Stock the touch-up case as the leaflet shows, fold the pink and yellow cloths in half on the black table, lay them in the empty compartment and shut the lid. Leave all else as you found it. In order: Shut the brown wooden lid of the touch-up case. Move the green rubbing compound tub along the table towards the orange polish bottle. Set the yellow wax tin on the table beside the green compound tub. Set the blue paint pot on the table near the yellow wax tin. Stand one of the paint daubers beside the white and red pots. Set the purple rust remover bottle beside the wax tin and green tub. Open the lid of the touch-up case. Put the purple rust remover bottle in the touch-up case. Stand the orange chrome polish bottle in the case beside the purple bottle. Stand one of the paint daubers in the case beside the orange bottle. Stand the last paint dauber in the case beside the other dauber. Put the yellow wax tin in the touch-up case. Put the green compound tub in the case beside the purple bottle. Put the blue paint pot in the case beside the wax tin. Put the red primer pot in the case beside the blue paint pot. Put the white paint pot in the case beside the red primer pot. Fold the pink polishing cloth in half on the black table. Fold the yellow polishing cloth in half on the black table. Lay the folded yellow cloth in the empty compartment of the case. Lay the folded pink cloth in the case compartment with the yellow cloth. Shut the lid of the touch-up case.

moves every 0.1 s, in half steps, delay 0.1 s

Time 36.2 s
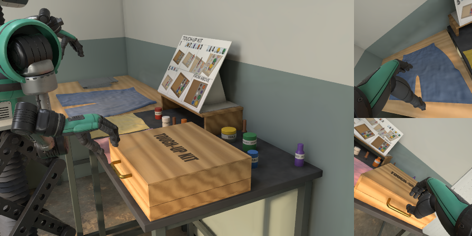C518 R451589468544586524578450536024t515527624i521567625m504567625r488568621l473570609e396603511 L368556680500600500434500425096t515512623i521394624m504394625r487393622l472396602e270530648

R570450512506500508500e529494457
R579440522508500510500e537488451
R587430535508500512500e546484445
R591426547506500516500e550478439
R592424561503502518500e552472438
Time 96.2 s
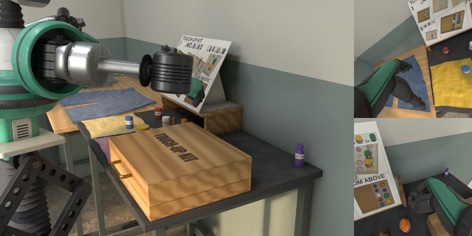C518 R513583558511576564599500484000t515541624i521551625m504551625r488550622l473553610e497537448 L404556634500600500433500425096t515512623i521394624m504394625r487393622l472396602e307530603

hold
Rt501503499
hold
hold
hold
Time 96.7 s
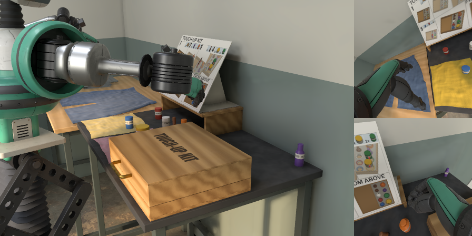C518 R513583558511576564599500484000t515541624i521551625m504551625r488550622l473553610e497537448 L404556634500600500433500425096t515512623i521394624m504394625r487393622l472396602e307530603

hold
Rt500499500i500503501m500502501
Rt500485503i501516504m499514504r501495495l501498498
Rt499468503i502537503m500532505r503484476l507488488
Rt501460501i502543499m501541502r503486457l509482469
Rt501463497m503536498r501497456l504489459
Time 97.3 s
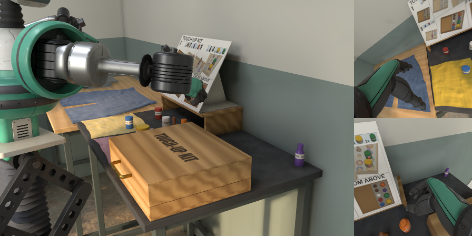C518 R513583558511576564599500484042t514519627i523578630m504574630r490537604l478544601e497537448 L404556634500600500433500425096t515512623i521394624m504394625r487393622l472396602e307530603

Rt501476496i500516497r499507472l499501467
Ri500510497m501513497r499505489l498504483
hold
Rt500502501i500501500m500502499r500500499l500500498
R504500496498498500500t500509501i500493500m500494499
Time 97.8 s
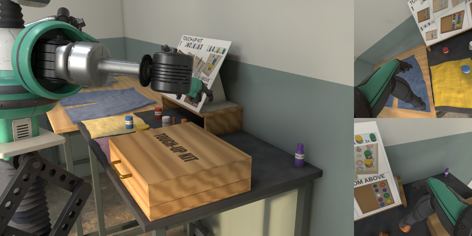C518 R513583558511576564599500484096t515488623i523605625m506606626r490540567l478539561e497537448 L404556634500600500433500425096t515512623i521394624m504394625r487393622l472396602e307530603

R508500490494494500500t500514501i500489501m500489500
R514498484490490500500i500489500m500489500
R521498479486486500500t500508500i500489500m500488500
R527498473482482501500i500489500m500488500
R529500469480480501500t500502498i500489500m500488500
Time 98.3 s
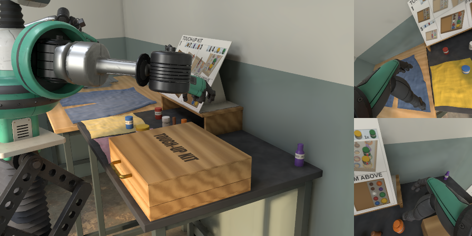C518 R517583555506581558600498492069t515504625i523588626m506590625r490540566l478539560e496536445 L404556634500600500433500425096t515512623i521394624m504394625r487393622l472396602e307530603

R531498469480478501500t500508500i500489500m500488500
R531498469480478501500t500512500i500489500m500488500
R531500469480480501500t500512500i500489500m500488500
R529500469480480501500t500510500i500494500m500494500
R529500469480478501500t500510500i500497500m500496500
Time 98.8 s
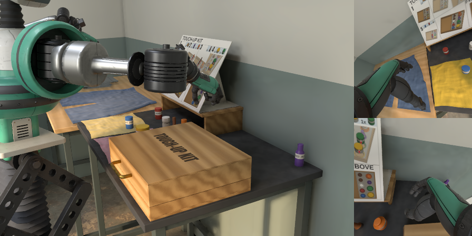C518 R524583546495590543599500511038t515517624i523570626m506570626r490540566l478539560e494534438 L404556634500600500433500425096t515512623i521394624m504394625r487393622l472396602e307530603

R531500469478478499500t500503499i500497499m500497499r500500499l501500499
R529504469478478499500t499500500i500499500m500499500r500501500
R529506469480478501500t500499500r500501500
R527510469480480501500t500505500i500499500m500498500r500500499
R525514469480480499500t500501500i501500500m500501500r500499500
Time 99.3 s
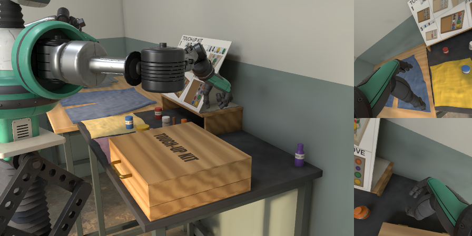C518 R532584537487596524595505530031t515522624i523568626m506568625r490541566l479539559e493532435 L404556634500600500433500425096t515512623i521394624m504394625r487393622l472396602e307530603

R521518471478480495500t500503500m500501500
R521522471478478495500i500501500r500500501
R517526470480478493500
R517532468480480493500
R515534468480480493500
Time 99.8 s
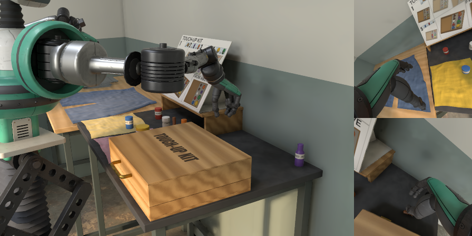C518 R537590529489599503588508546028t515525624i524568625m506569625r490540566l479539559e493533435 L404556634500600500433500425096t515512623i521394624m504394625r487393622l472396602e307530603

R517536468480480493500
R515532470482482495500
R513528474484484496500
R509520482488488496500
R506514488492492498500
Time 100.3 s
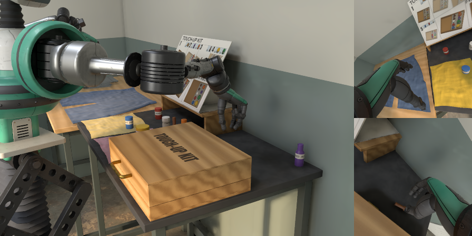C518 R541599521494599486580513558028t515525624i524568625m506569625r490540566l479539559e492534434 L404556634500600500433500425096t515512623i521394624m504394625r487393622l472396602e307530603

R502506494496496498500
R500502498
hold
hold
R500508498
R498516498
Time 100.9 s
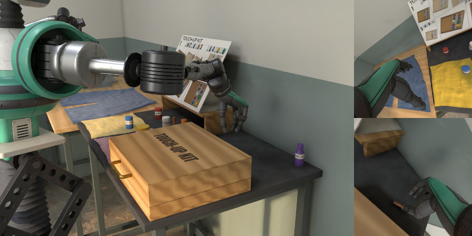C518 R541600519496599483579513560028t515525624i524568625m506569625r490540566l479539559e492534434 L404556634500600500433500425096t515512623i521394624m504394625r487393622l472396602e307530603

R498528496502500498500
R498538496504500496500
R496548494506500496500
R496554494506500496500
R496554494506500496500e500502500
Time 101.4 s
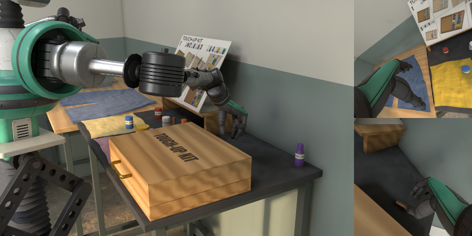C518 R541608519497599486579511560028t515526624i524568625m506569625r490540566l479539559e492535434 L404556634500600500433500425096t515512623i521394624m504394625r487393622l472396602e307530603

R496550494
R498540498
R496536498
R498524500
R498516498
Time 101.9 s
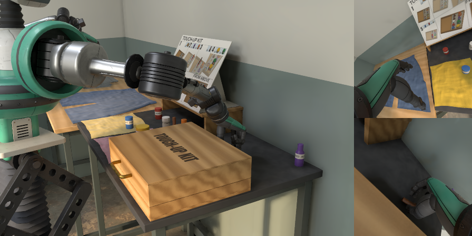C518 R540620518499599488579508561028t515526624i524568625m506569625r490540566l479539559e492537435 L404556634500600500433500425096t515512623i521394624m504394625r487393622l472396602e307530603

R500508500
R500502500
hold
hold
R500500500
R500502500
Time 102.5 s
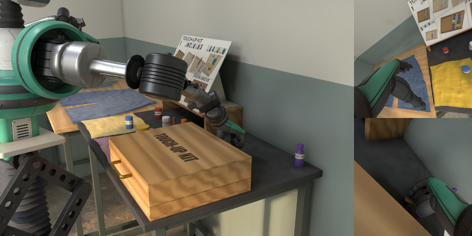C518 R540622518499599488579508561028t515526624i524568625m506569625r490540566l479539559e492537435 L404556634500600500433500425096t515512623i521394624m504394625r487393622l472396602e307530603

R500504500500500498500
R500504500
R498504500
R500504500
R500504500
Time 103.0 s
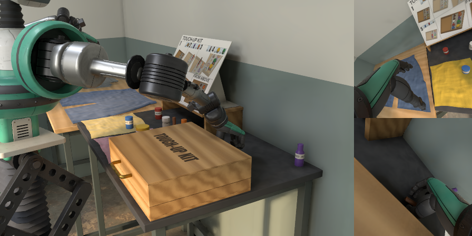C518 R540623518500599489579507561028t515526624i524568625m506569625r490540566l479539559e493538435 L404556634500600500433500425096t515512623i521394624m504394625r487393622l472396602e307530603

R500504500
hold
R500506498
R500500500500500500500
hold
Ri501501500
hold
Ri500502501
hold
R500500498
R500502498502500500500
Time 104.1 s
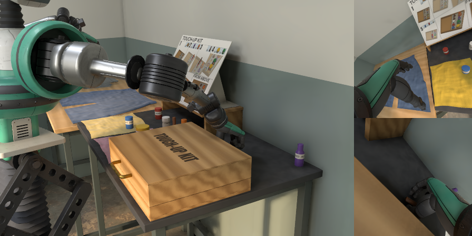C518 R540624518500599489579507561027t515526624i524568626m506569625r490540566l479539559e493538436 L404556634500600500433500425096t515512623i521394624m504394625r487393622l472396602e307530603

R500502498504500498500
R500504498508500498500
R500504498508500498500i501502500
R500502498506500498500
hold
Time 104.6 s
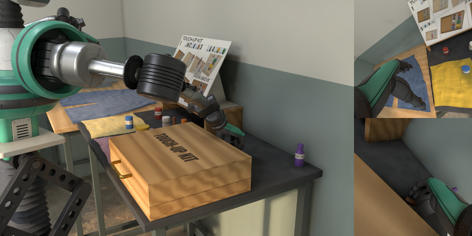C518 R540624517502600494579502561027t515526624i524568626m506569625r490540566l479539559e492538434 L404556634500600500433500425096t515512623i521394624m504394625r487393622l472396602e307530603

Ri500502500
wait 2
Rt500504500i500496500m500495500
Rt500505500
Ri500495500m500495500
Rt500504500i500495500m500494500
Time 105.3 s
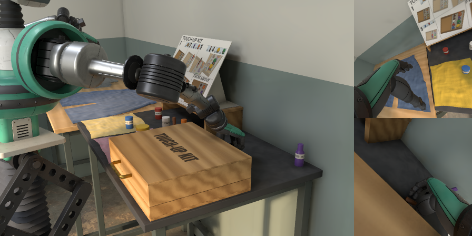C518 R540624518502600495579502561020t515529624i524566625m506564626r490540566l479539559e492538433 L404556634500600500433500425096t515512623i521394624m504394625r487393622l472396602e307530603

Rt500504500i500495500m500495500
Rt500504500i500494500m500494500
Rt499504500i500494500m500494500
Rt499499500i499493500m500499500
R500502498t500502499i499497499m500498499
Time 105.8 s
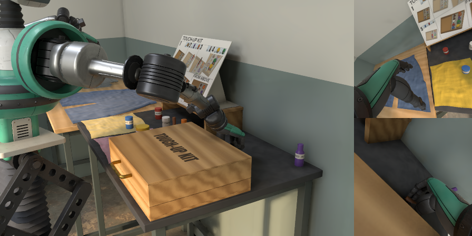C518 R540624518502600495579502561011t515533625i524560626m506558626r490540566l479539559e492538433 L404556634500600500433500425096t515512623i521394624m504394625r487393622l472396602e307530603

Rt501510497i499496498m500495497r500500499l500500499
Rt502517495i499494497m500492496r500500497l500500497
Rt502519494i498491497m499491496
Rr500500497l501501497
Rr500500497
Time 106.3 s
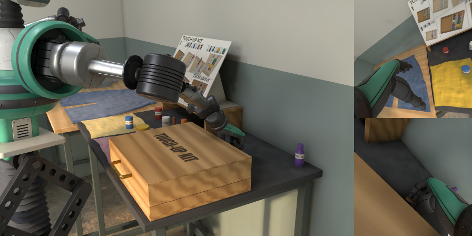C518 R540624517502600495579502561009t516534624i524559626m506557626r490540563l479539557e492538433 L404556634500600500433500425096t515512623i521394624m504394625r487393622l472396602e307530603

Rr500500497l501501498
Rr500500497l500500498
hold
Rt501518494r500501497l500500498
hold
hold
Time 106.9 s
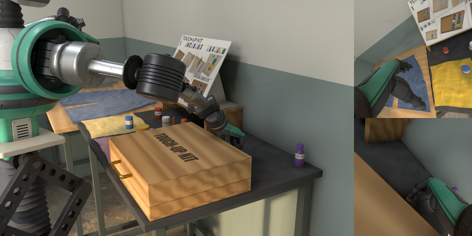C518 R540624517502600495579502561008t515534624i523558626m506557626r490541558l479540553e491538433 L404556634500600500433500425096t515512623i521394624m504394625r487393622l472396602e307530603

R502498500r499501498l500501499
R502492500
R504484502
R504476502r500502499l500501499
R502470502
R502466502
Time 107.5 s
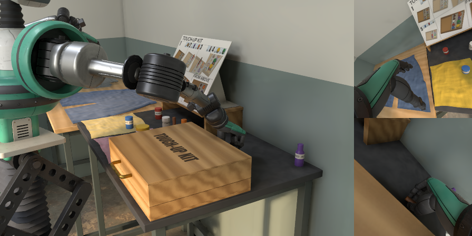C518 R541621517502600495579502561008t515534624i523558626m506557626r490542556l478541551e491537433 L404556634500600500433500425096t515512623i521394624m504394625r487393622l472396602e307530603

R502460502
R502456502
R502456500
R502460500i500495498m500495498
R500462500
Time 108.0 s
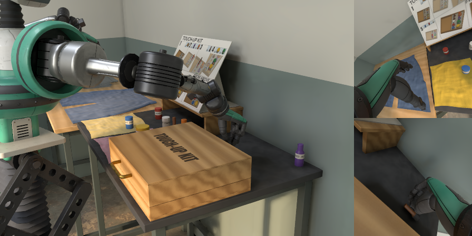C518 R541611518502600495579502561000t516545621i523553624m505551623r490543556l478542551e490535430 L404556634500600500433500425096t515512623i521394624m504394625r487393622l472396602e307530603

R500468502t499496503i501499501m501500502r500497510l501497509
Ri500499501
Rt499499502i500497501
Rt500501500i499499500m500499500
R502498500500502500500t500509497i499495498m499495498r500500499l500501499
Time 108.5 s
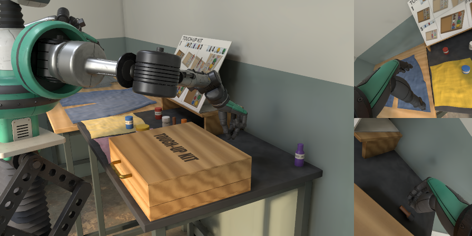C518 R541605518502600495579502561000t515541624i524552626m506551625r490540565l479539559e490534429 L404556634500600500433500425096t515512623i521394624m504394625r487393622l472396602e307530603

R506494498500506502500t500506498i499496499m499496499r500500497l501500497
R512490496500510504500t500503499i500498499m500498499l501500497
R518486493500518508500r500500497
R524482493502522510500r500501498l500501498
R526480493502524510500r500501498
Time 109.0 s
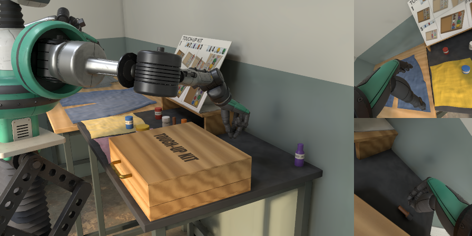C518 R544604517499600495583504555000t516542624i524551625m506550625r490540562l479539556e490534430 L404556634500600500433500425096t515512623i521394624m504394625r487393622l472396602e307530603

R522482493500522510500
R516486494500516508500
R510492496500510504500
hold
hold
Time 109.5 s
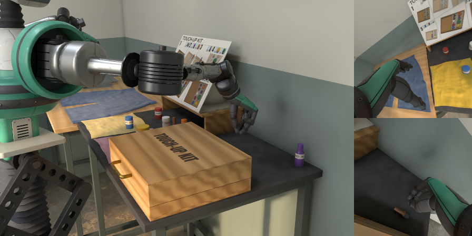C518 R548600516490599496591510541000t516542624i524552625m506550625r490541561l479540555e492534433 L404556634500600500433500425096t515512623i521394624m504394625r487393622l472396602e307530603

R500500500
Rt500501500i500502501m500497498
Rt499486503i500517504m499491489
Rt498466503i497534503m498487472r500500502l500500501
Rt498461501i494542499m500493459r500499503l500500502
Rt501465497i492535495m501502466r500498503l500500503
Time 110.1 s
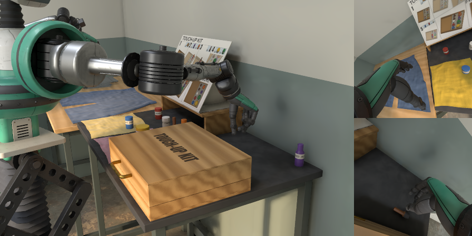C518 R549600516490599496591510540023t514519628i523577629m505538603r490541562l479540556e492534433 L404556634500600500433500425096t515512623i521394624m504394625r487393622l472396602e307530603

Rt501475495i494521495m501505483r500499503
Rl500500502
Rt500493498m500502497
Rt500502501i499499500m500502497r500501501l500499501
R500500498t500512502i499494502
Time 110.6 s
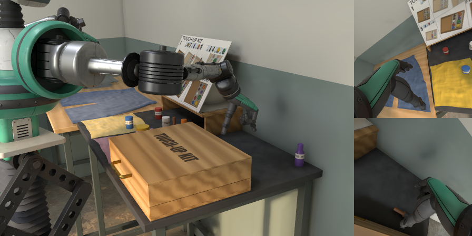C518 R549600516490599496591510540071t515488623i516606624m506543576r490539565l478540559e492534433 L404556634500600500433500425096t515512623i521394624m504394625r487393622l472396602e307530603

R500504498t500515501i500489502
R500508498498500502500t500512498i500485499
R500512498t500508493i500489496
R500514496t500509488i500491490
R498516496500502502500t501510485i501490484
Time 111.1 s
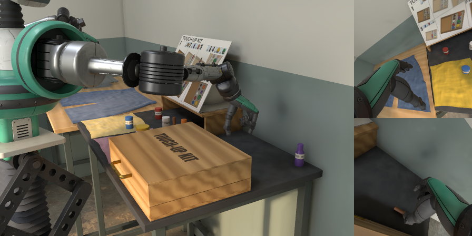C518 R549602515490599495591512540043t515507620i515587622m506544575r490540566l478539559e492534433 L404556634500600500433500425096t515512623i521394624m504394625r487393622l472396602e307530603

R498516494t501510488i501489487
R498516496500500502500t501512494i501490493
R500514496498500502500t501510498i501490499
R500512496t501504500i501495500
R500510496500500502500i500496500
